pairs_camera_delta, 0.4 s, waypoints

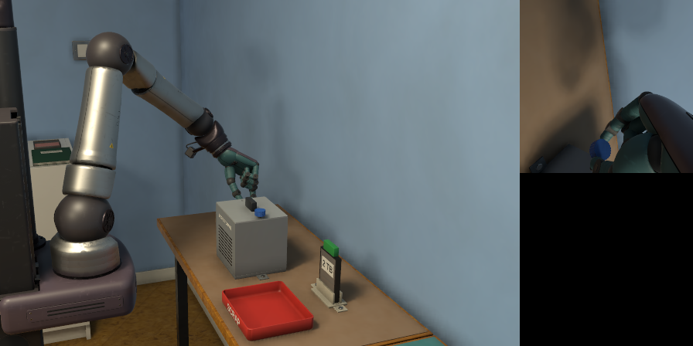R -36 68 1626, 20 91 -37, 79 7 60, 10, tips 15 30 124, 16 65 125, 7 45 62, -10 43 56, -22 42 51. Camera 1493, 1 -96 -29

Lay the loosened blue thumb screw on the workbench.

position x=+0 y=+83 z=+26 rotation rx=+0.9 ry=+16.7 rz=-10.2 grip=-10 thumb thumb_x=+1 thumb_y=+12 thumb_z=-3 index index_x=+1 index_y=-11 index_z=-3 middle middle_x=+0 middle_y=+0 middle_z=+0 ring ring_x=+0 ring_y=+0 ring_z=+0 little little_x=+1 little_y=-1 little_z=+1
